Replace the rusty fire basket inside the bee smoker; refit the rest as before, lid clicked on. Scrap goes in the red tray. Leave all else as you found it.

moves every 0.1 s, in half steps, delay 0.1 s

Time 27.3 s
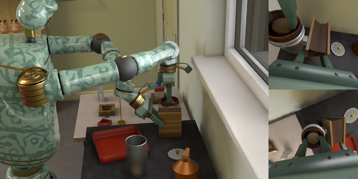C524 R527691646500600500493500400041e483632588 L519708625570571495493500400044e454638688

hold
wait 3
R498504499
R498510499
R498516499
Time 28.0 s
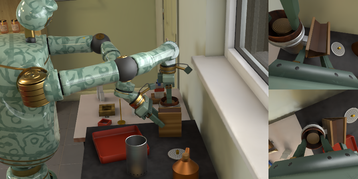C524 R526691646500600500492500400049e483632588 L519708625570571495493500400044e454638688

R498522499500500500497
hold
R500522500
R502502501500500500497
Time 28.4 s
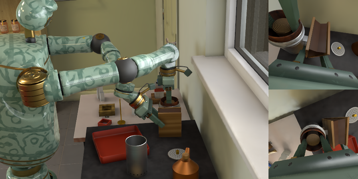C524 R526695646500600499493499400046e483634588 L519708624570571495493500400044e454638688

hold
hold
hold
hold
R498486499
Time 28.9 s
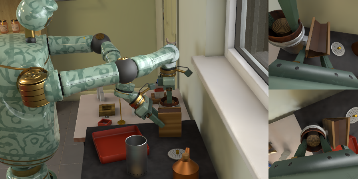C524 R527695646500600499493499400044e483634588 L519708624570571495493500400044e454638688

R498472499501500498500
R497450500
R494430501499500494500
R492408501499500492500e497452485
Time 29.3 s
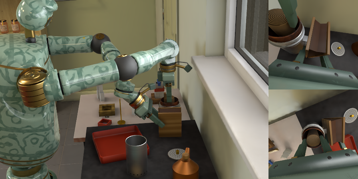C524 R526688646501600500493500400044e483631587 L519708624570571495493500400044e454638688

R489396501500500487500
R486396501500500487500
R486404501497500487500
R489424501498500490500
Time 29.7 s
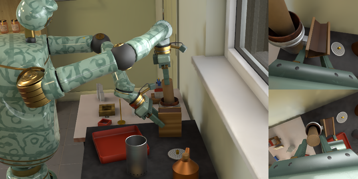C524 R524667646510600499493500400044e482620584 L519708624570571495493500400044e454638688

R490442500499500494500
R494452485
R495452468500500503500
R497460438
